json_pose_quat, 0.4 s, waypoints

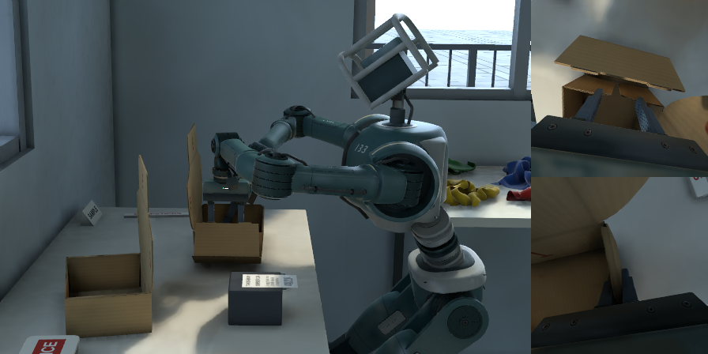R 462 -181 37, 42 0 -91, 1 -100 1, 10. L 448 69 92, 1 0 -100, 100 1 1, 58. Base. Camera 335 2011 668, 1 -97 -22, -100 -1 1
{"right": {"position": [0.462, -0.181, 0.037], "rotation": [0.002, 0.976, 0.007, 0.217], "gripper": 0.010}, "left": {"position": [0.448, 0.069, 0.092], "rotation": [0.003, 0.704, 0.710, 0.002], "gripper": 0.058}, "base": [0.000, 0.000, 0.000]}

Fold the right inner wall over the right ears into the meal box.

{"right": {"position": [0.462, -0.180, 0.030], "rotation": [0.006, 0.977, 0.009, 0.214], "gripper": 0.005}, "left": {"position": [0.448, 0.069, 0.085], "rotation": [0.002, 0.707, 0.707, 0.003]}, "base": [0.000, -0.001, 0.001]}
